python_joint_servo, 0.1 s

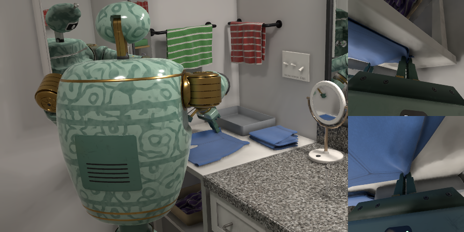R joints 89 6 -111 39 -130 78 -114, 688 -191 880, 34 -32 -89, 69 72 0, 5. L joints 36 4 -33 89 38 -83 33, 593 28 878, 59 -31 -74, 45 89 -2, 4. Torso joints 334. Base. Camera -1190 -440 1508, 93 22 -28, 21 -98 -7
right.servo_j([1.545, 0.101, -1.932, 0.675, -2.264, 1.354, -1.996])
right.gripper.move(0.005)
left.servo_j([0.631, 0.067, -0.577, 1.559, 0.659, -1.440, 0.575])
left.gripper.move(0.004)
torso.move(0.334)
base.move(0.000, 0.000, 0.000)

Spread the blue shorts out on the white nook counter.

right.servo_j([1.565, 0.132, -1.939, 0.734, -2.270, 1.367, -1.978])
left.servo_j([0.626, 0.054, -0.575, 1.601, 0.664, -1.500, 0.606])
left.gripper.move(0.001)
